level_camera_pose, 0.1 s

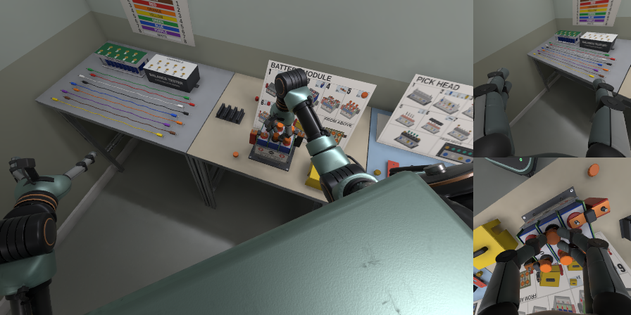R 154 637 487, 0 100 0, -69 0 72, 15, tips 0 -16 145, 12 16 146, -12 15 146. L -446 452 263, -40 37 84, 91 25 32, 126, tips 0 75 145, 12 -74 147, -12 -74 147. Base. Camera 801, 0 86 52, 100 0 0
R538659372500600500431500572015t500500500i500500500m500500500 L389613316460537584591525532126t500500500i500500500m500500500 B500500500

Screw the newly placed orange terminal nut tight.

R538659372500600500476500597000t500509497i500494498m500493498
